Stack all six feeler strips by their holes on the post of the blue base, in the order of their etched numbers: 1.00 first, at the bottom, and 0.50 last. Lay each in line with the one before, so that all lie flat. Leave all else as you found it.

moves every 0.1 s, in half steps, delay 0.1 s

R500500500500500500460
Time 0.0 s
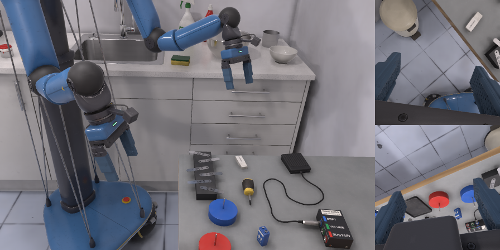C532 R467629402530595490529501596094e402602465 L552622512523592468426495433094e473599564

R502498502496490501460 L502470500502502489500
R507496505492476499460 L504424501508508476500
R512494512488468500500 L507396503511510468500
R519492519486466500460 L506390501512510463500
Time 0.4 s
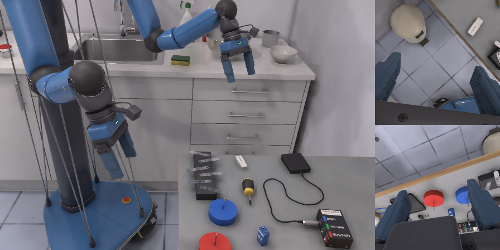C532 R469628404531594490514506599064e402602466 L553608512535589471423510437094e473599562

R522490523486464500462 L504418501510508474500
R524490522488464500500 L502464502
R526490522488466500500 L502494502500500498500
R528490522486466500500
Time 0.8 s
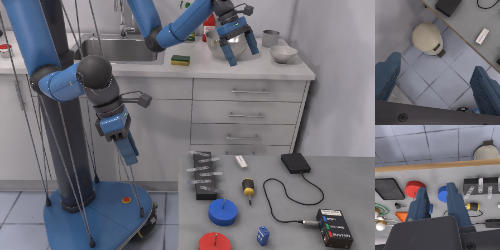C532 R473626408534594489490515598026e403602467 L554597512545585473423522441094e474598560

R526490522486466502500
R524490522486466502500
R524490522486466502500
R524490522486466502500
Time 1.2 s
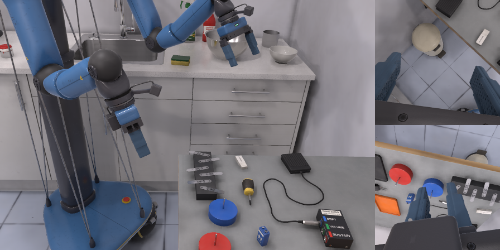C532 R480624413535593488462526589026e405602469 L554598512545585473423522440094e474598560

R524488522486466502500
R524490522486466502500
R524490522486466502500
R524490522486466502500
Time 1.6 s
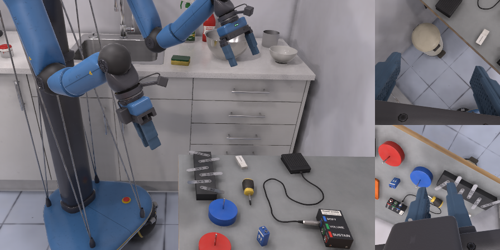C532 R485622418537592487440534572026e407602470 L554598512545585473423522440094e474598560

R524490522486466502500
R526490522487466504500
R526490522487466504500
R524490522487466504500
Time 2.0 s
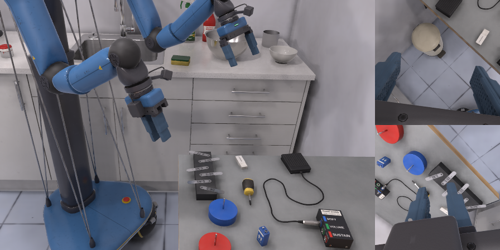C532 R490620422538592487425538553026e409602471 L554598512545585473423522440094e474598560

R522490525487466504500
R524490524487466504500
R524490522487466504500
R524488522487466506500
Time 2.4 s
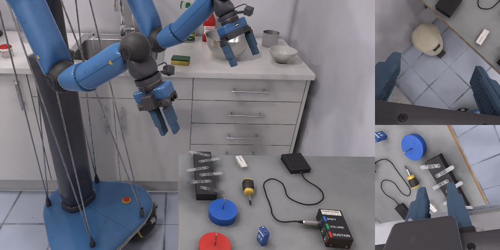C532 R496618428538592487412540524026e412600472 L554598512545585473423522440094e474598560

R524490522487466506500
R524490522489466506500
R524490522489466506500
R524490522489466506500
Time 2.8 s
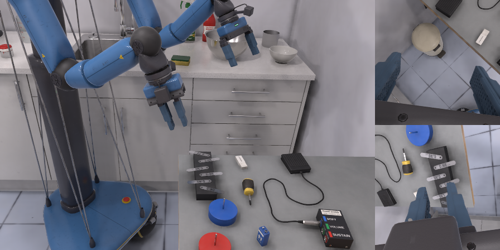C532 R501616432537592488407537500026e416599472 L554598512545585473423522440094e474598560

R522490525489466508500
R522490523489466508500
R524490522489464506500
R524490522489464506500
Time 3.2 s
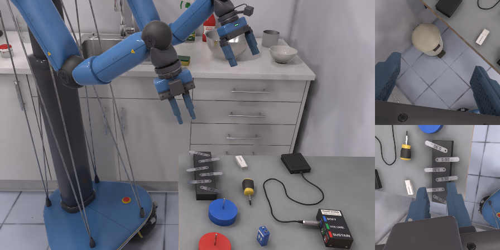C532 R507614438534593489410530469026e422596472 L554598512545585473423522440094e474598560

R522490525489466508500
R522490523489466508500
R524490522491466508500
R522490525491466510500
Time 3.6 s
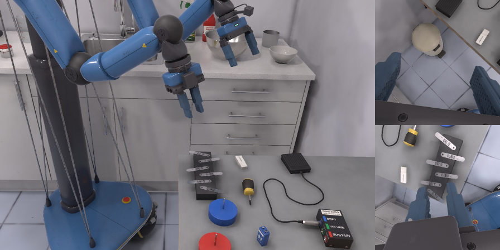C532 R512612443531594491420521444026e427594473 L554598512545585473423522440094e474598560

R522490523491464510500
R522490523493464507500
R522490523493464507500
R522490525493464509500
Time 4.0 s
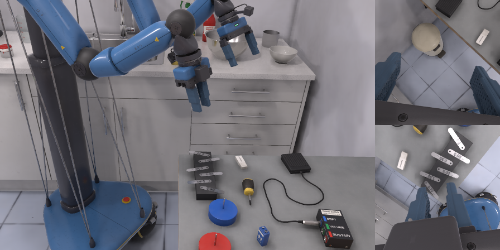C532 R517610448527596493437512423026e433590474 L554598512545585473423522440094e474598560

R522490525493464509500
R524490522493464507500
R522490523495464509500
R522490523495464509500
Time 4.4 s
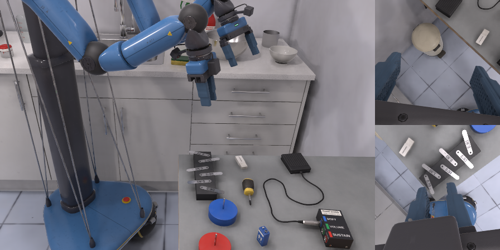C532 R522608453523597495457505410026e438587475 L554598512545585473423522440094e474598560

R522490525497464509500
R522490525497464509500
R522490523497464507500
R522490523497464507500
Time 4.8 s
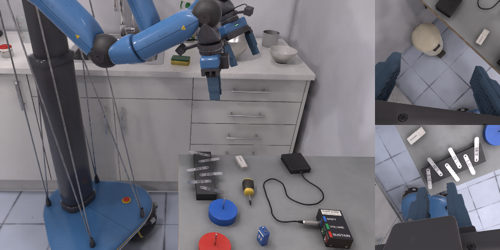C532 R527606459517599498487500401026e446580476 L554598512545585473423522440094e474598560

R520490525497464509500
R520490523499464508500
R517492519501462506500
R513494514501462506500
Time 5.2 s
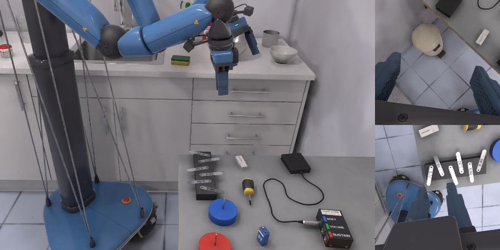C532 R531604463512599501512499401026e450575477 L554598513545585473423522440094e474598560

R505496507499474506500
R500496502500488502500
hold
hold
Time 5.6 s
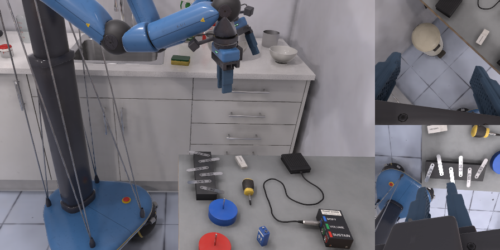C532 R532604465508600503528500404026e453571477 L554598512545585473423522440094e474598560

R500500500
R500502500 L500502500
R500510502e500510502 L500510500e500510500
R500520500e500522502 L498520500e500522500
R500530500e500532500 L498530500e502532498
